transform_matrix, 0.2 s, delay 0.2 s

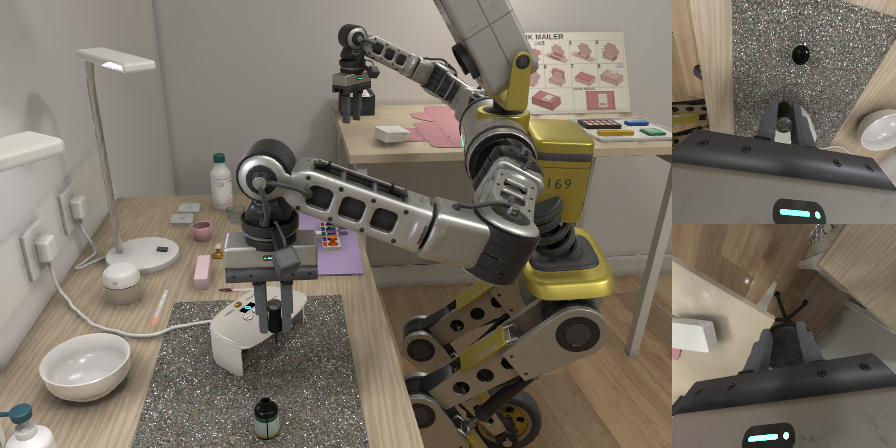R 386 -376 918, 0 0 -100, 50 87 0, 35. L 371 553 882, 0 -1 -100, 97 22 0, 18. Base. Camera 199 1172 1314, 13 -90 -42, -99 -15 0
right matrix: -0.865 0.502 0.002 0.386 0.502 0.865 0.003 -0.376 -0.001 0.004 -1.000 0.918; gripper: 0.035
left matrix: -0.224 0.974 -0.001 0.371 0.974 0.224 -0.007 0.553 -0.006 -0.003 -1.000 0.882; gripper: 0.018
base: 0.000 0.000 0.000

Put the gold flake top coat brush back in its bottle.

right matrix: -0.865 0.502 0.003 0.386 0.502 0.865 0.003 -0.376 -0.001 0.004 -1.000 0.918
left matrix: -0.224 0.975 0.001 0.370 0.975 0.224 0.004 0.616 0.003 0.002 -1.000 0.869; gripper: 0.000
